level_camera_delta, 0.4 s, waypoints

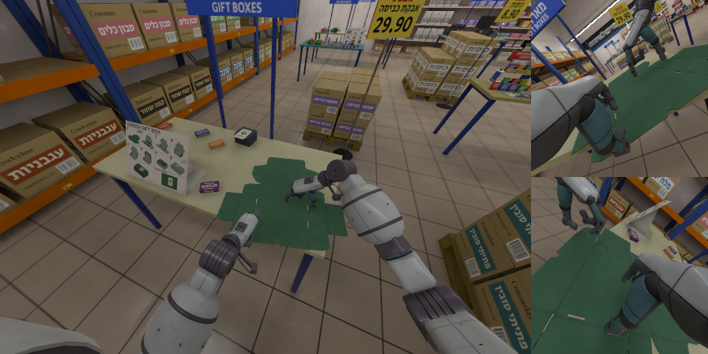R 157 657 490, -1 100 2, -95 -2 32, 68, tips 21 -2 153, 21 118 154, 9 55 92. L -50 675 364, 12 93 35, -28 38 -88, 25, tips 24 -26 133, 25 -90 135, 9 -54 93. Base. Head 8 45. Camera 1498, 0 71 71, 100 0 0

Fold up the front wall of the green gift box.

R490531508499485498501t500500499i500500500m500500500 L556504476522508494501t500500500i500500500m500501500 B500500500
